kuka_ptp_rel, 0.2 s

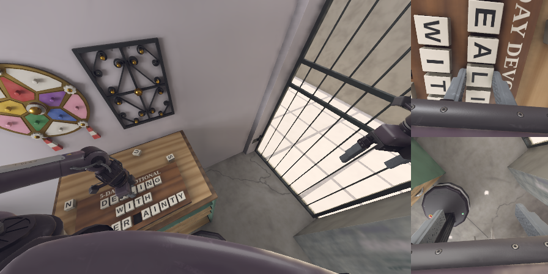R joints -5 132 3 110 -69 37 120, 402 -417 380, 0 0 -100, 0 -100 0, 110. L joints 48 87 -86 113 -55 -16 56, 301 398 52, 0 0 -100, 82 57 0, 39. Torso joints 798. Base. Camera 130 13 725, 64 10 -76, 16 -99 0

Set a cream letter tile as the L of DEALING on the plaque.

R: PTP_REL {A1 -0.06, A2 0.02, A3 0.04, A4 -0.02, A5 0.02, A6 0.00, A7 0.03}
L: PTP_REL {A1 -0.06, A2 -0.18, A3 -0.04, A4 -0.24, A5 0.05, A6 0.05, A7 -0.08}
L: GRIP(52.0)
